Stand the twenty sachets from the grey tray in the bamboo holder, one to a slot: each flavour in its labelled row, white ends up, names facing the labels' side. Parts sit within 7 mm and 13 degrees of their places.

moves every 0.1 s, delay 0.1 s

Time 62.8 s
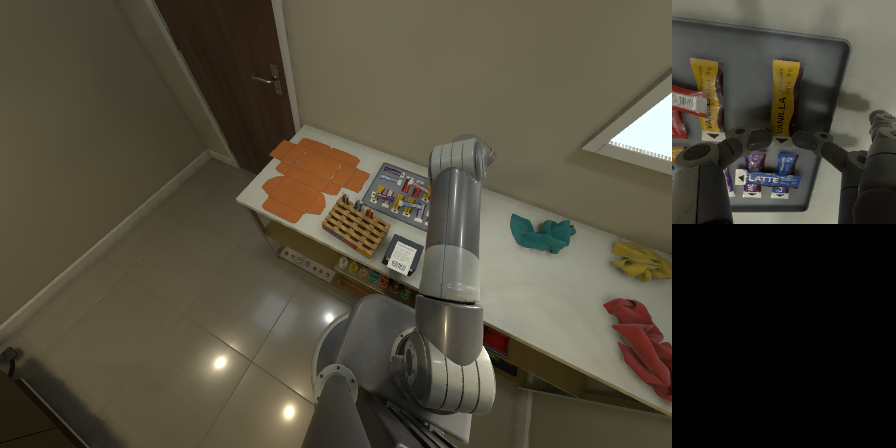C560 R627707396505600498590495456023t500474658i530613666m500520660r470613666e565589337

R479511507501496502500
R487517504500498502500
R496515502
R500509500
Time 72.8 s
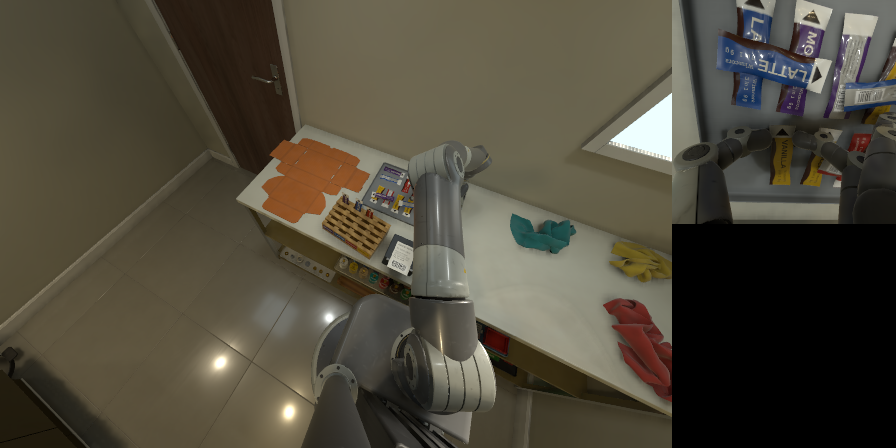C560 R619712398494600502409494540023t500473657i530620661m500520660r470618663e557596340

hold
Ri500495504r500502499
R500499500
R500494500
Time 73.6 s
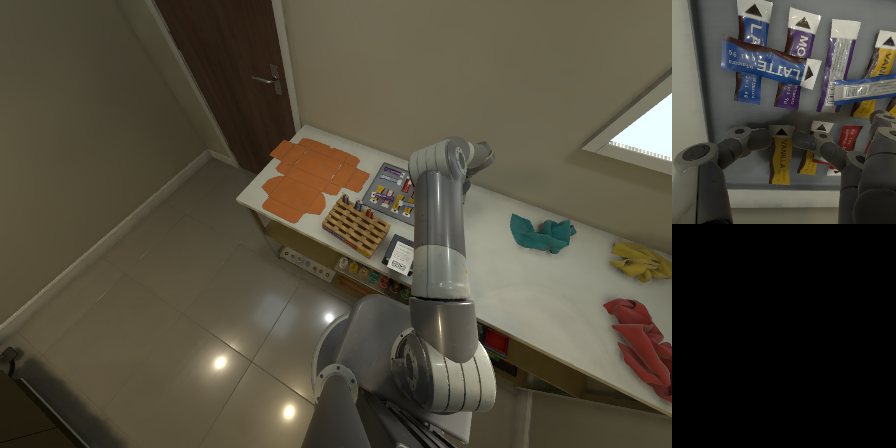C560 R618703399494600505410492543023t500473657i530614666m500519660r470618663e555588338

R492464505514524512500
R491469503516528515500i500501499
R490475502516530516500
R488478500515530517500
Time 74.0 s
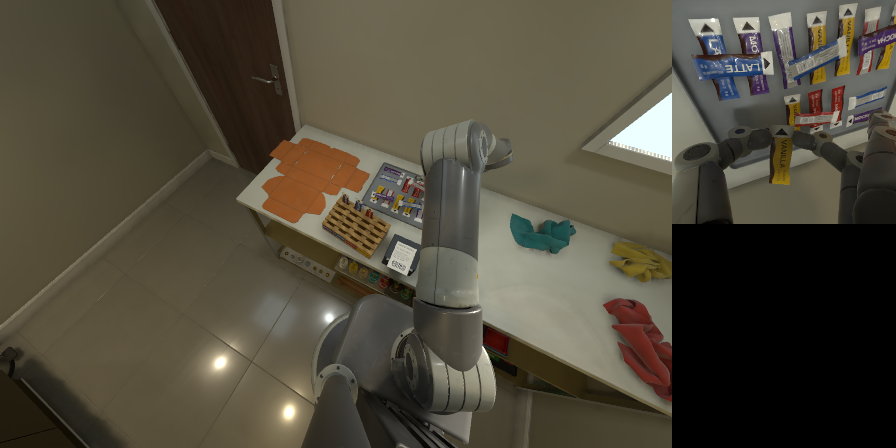C560 R615690401484595527430469565023t500473658i530613666m500519660r470617663e557574332

R485480498515529517500i500499500m500498499r500501499
R483482497515529517500
R481483495514529518500e501472480
R478484493514529518500e498475481
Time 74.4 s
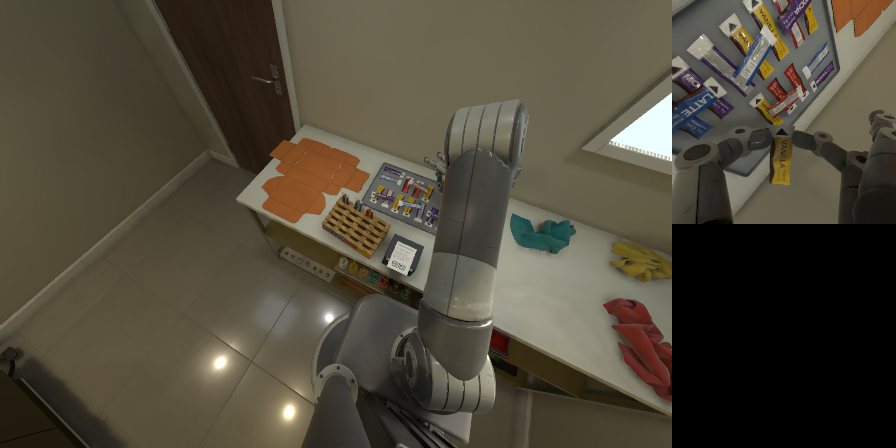C560 R608681402481580557477440576023t500473658i530613666m500519660r470616664e559559323

R476486493513527517500e496478482
R476488492512525515500e497482483
R476489491512523514500
R477490490512522513500
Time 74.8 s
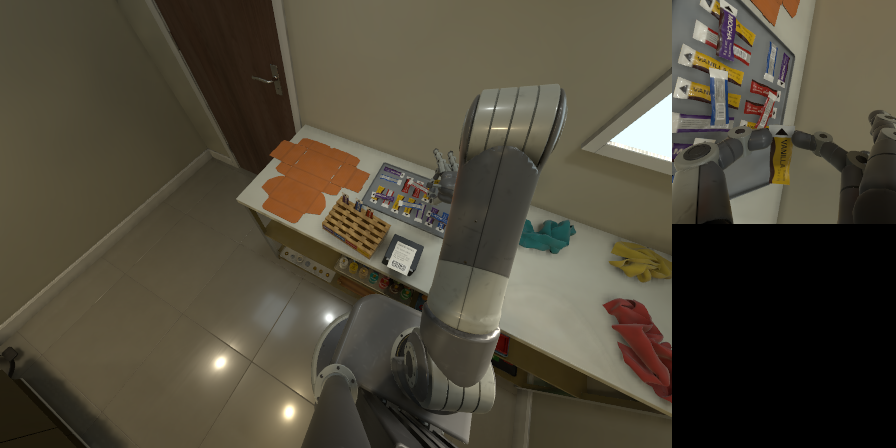C560 R596673398494561579530425559023t500474658i530613666m500519660r470615665e557547313

R476491490512521513500
R474491490512519512500
R473491489512519511500
R472492487512518510500
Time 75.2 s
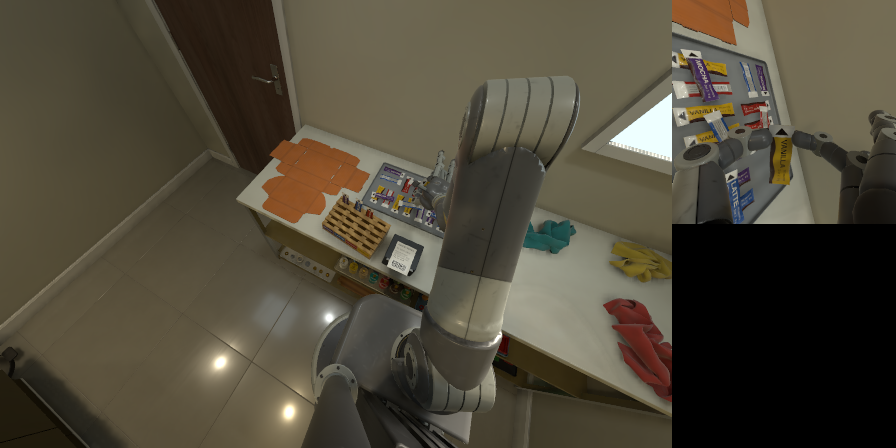C560 R586669394511546588559425531023t500474658i530613666m500519660r470615665e551544311

R472493486513517510500e478505505
R471494486514516510500
R470494485514516509500
R470494484515515509500
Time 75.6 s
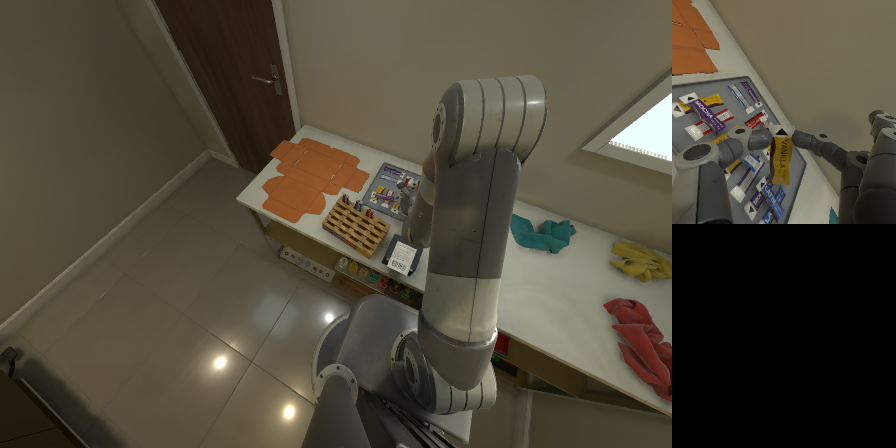C560 R573665387528531591574433500023t500474658i530613666m500519660r470615665e541546313

R470495483517514509500
R470495482518514510500
R470496480519514511500
R469497478521514513500
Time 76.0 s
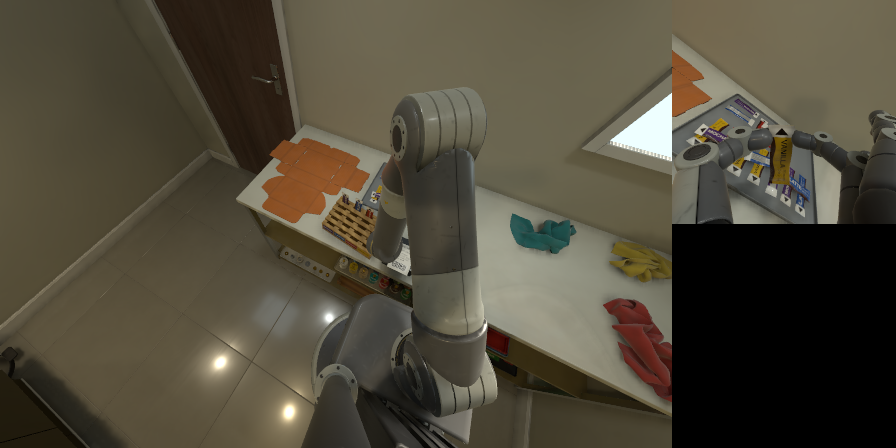C560 R562663379543517589579446472023t500474658i530613666m500519660r470615665e532552317

R468498476522515516500
R468499473519513515500
R469502470513508511500
R477507476507503507500
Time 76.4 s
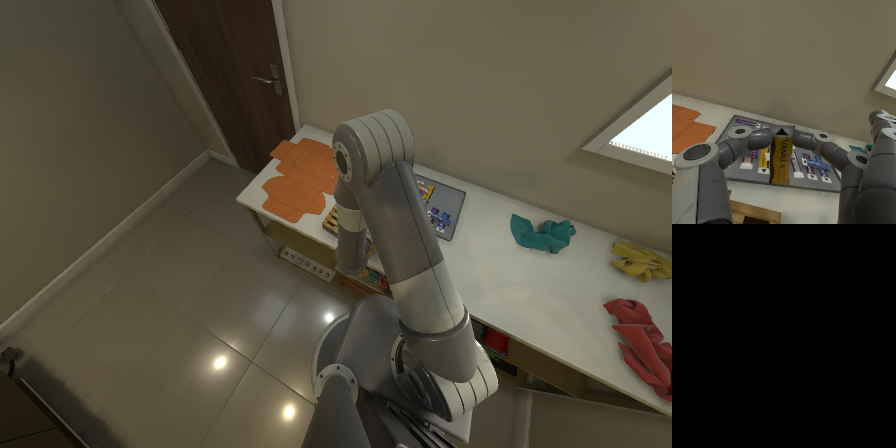C560 R548661366560503580578478442023t500474658i530613666m500519660r470615665e507561314

R490513491
R499514502501500501500
R501508503
hold
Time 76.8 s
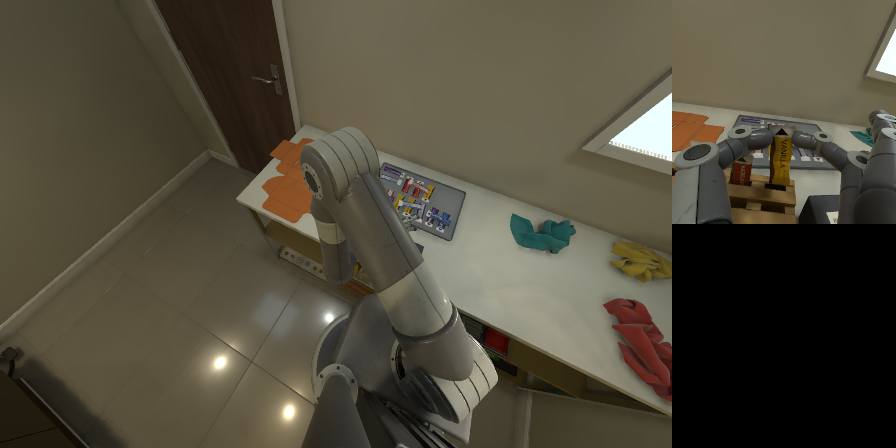C560 R544666362561502579578484440023t500474658i530613666m500519660r470615665e501566314

hold
hold
hold
hold
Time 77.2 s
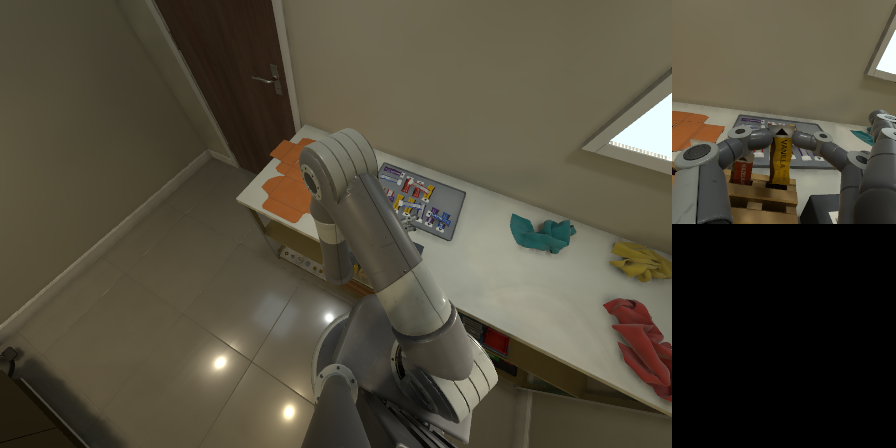C560 R544666362561502579578484440023t500474658i530613666m500519660r470615665e501566314

R501504500
R501508501501499499500
R497509503
R494507504
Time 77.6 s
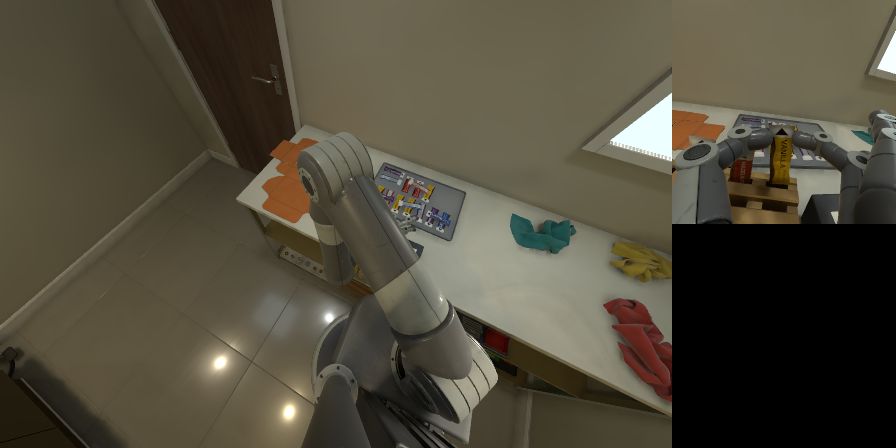C560 R543669363560501580579484441023t500474658i530613666m500519660r470615665e499570316

R499507501502500503500e499506504
R505508496504500506500e498508504
R508512494505500508500e494513503
R508514493505500508500e491516502
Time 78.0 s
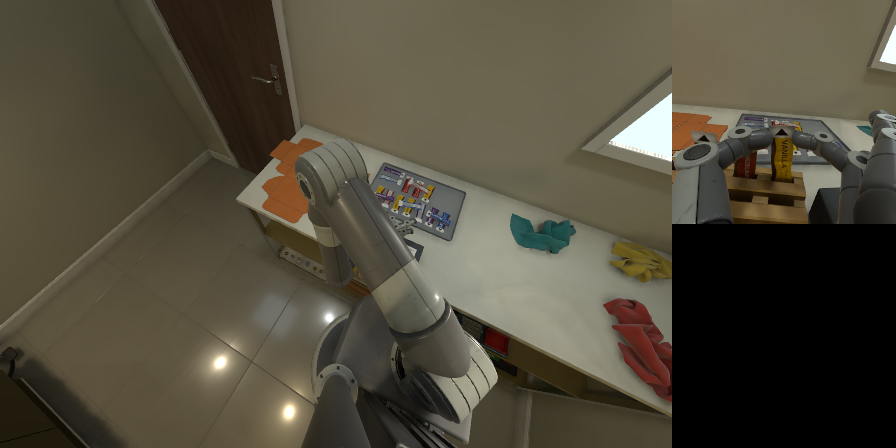C560 R544673362560501580580493440023t500474658i530613666m500520660r470615665e497574317

R505514495504500505500e493517504
R502512498502500502500
R501508499
hold
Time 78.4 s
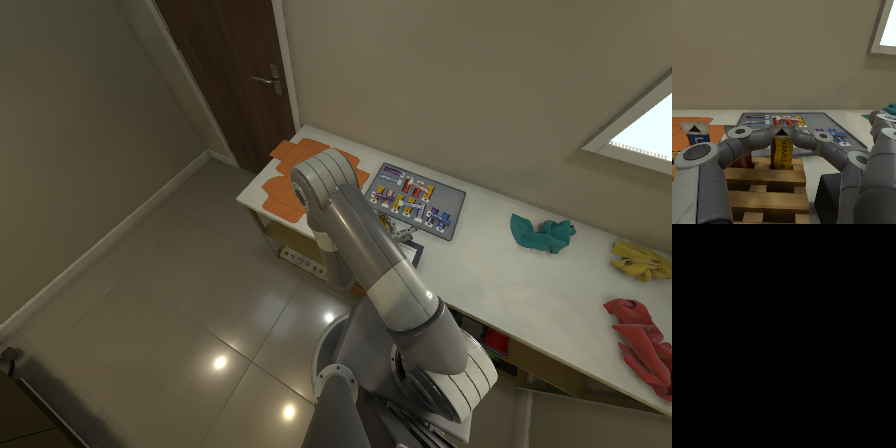C560 R546678360560501580580500440023t500474658i530613666m500520660r470615665e495579318

hold
hold
Rm500499500r500502498
R499499499t500501500r500501499
R497497496t500499500m500501500r500501500
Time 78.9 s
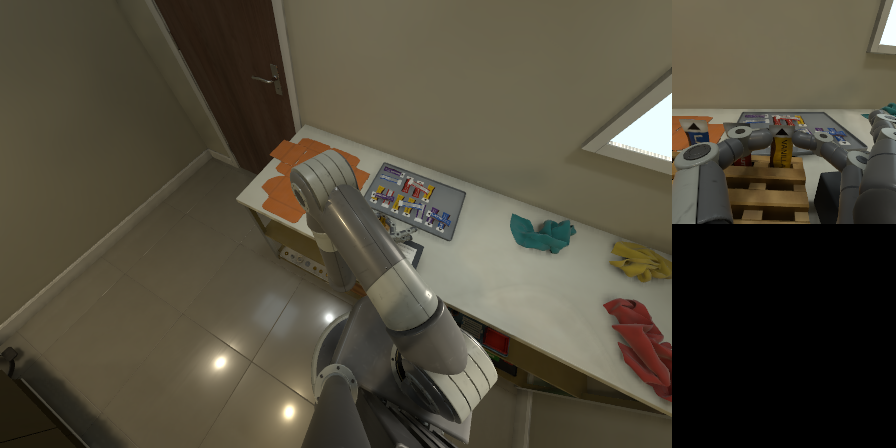C560 R546678360560501580580499440023t500474658i530613666m500520660r470614666e494580318

R496493495t500497500m500502500
R498483501500500501500t500496500m500504500
R503475510500499503500t500494500i500502499m500507500r500503498
R512479524498498511500t500498500i500507495r500506495e538458499
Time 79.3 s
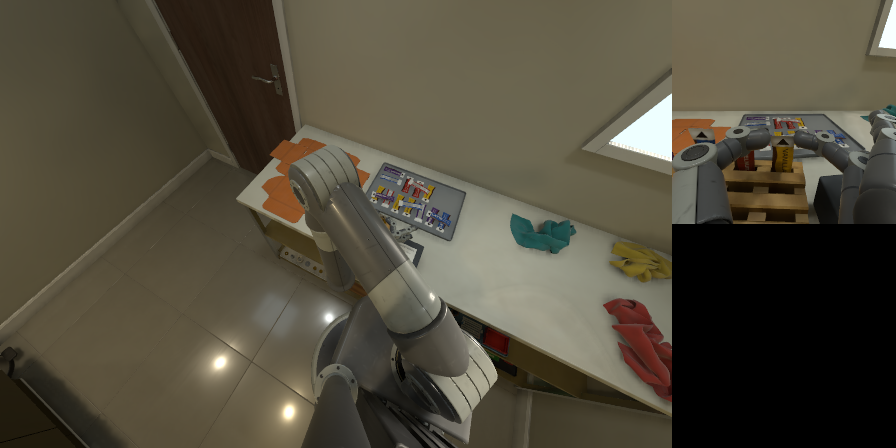C560 R545671361560502580580501440031t500470658i530614665m500524660r470616664e498571316

R519488534496497520500i500508494r500507494e554451499
R522496534495497526500i500508494r500505495
R522499528493498529500i500505496r500505496
R522500524492499528500i500503497
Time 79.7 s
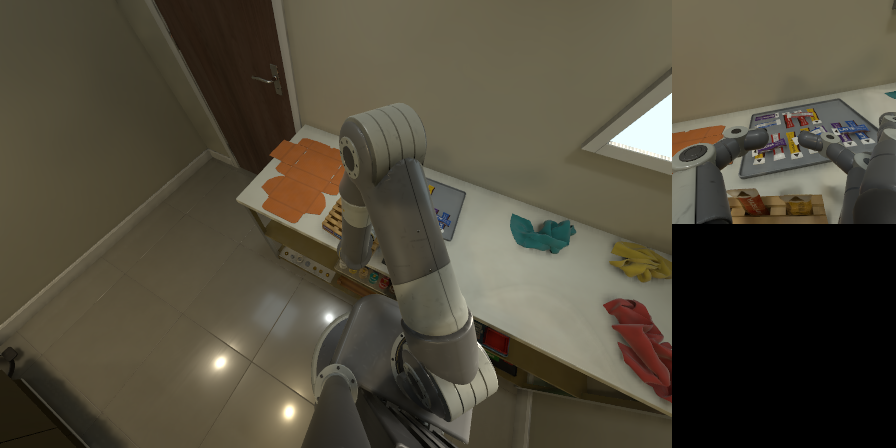C560 R554669375552528581577526442035t500469658i530624658m500528660r470619662e524551314

R522501522491499526500r500505496
R522503521490501525500i500504497r500504496
R523504520489502524500i500503497
R524504518488504522500i500504497
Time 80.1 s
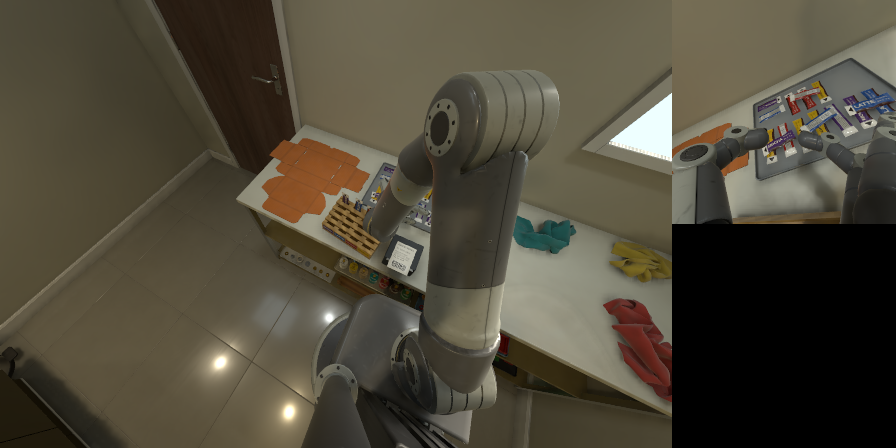C560 R562671383540552575564544436035t500469658i530623659m500528660r470623658e541541307

R524505517487505521500
R523505517487506520500
R522506514488506517500
R518506511489506514500
